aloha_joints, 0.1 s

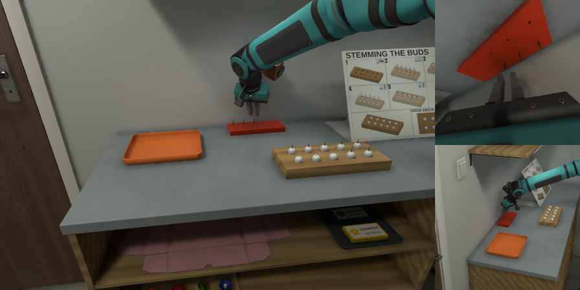R joints 0 16 95 -27 50 58, 876 -83 852, 36 -35 -86, 70 71 0, 14. Camera 107 411 1155, 82 -37 -43, -42 -91 -3
[0.006, 0.271, 1.662, -0.477, 0.865, 1.019, 0.13]

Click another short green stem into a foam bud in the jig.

[0.006, 0.272, 1.665, -0.479, 0.860, 1.022, 0.13]
